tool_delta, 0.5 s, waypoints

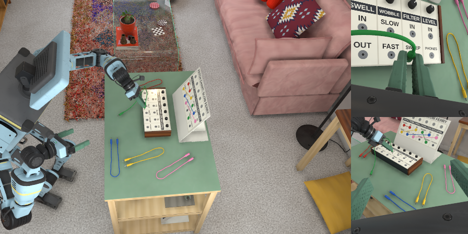R -317 1238 772, 70 27 66, 71 -29 -64, 110. L -58 1476 1155, 60 71 -37, -13 -37 -92, 9. Base. Camera 2350, 7 81 59, 100 -8 0

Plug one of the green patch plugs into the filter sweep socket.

R500500500 L494529525511501550491
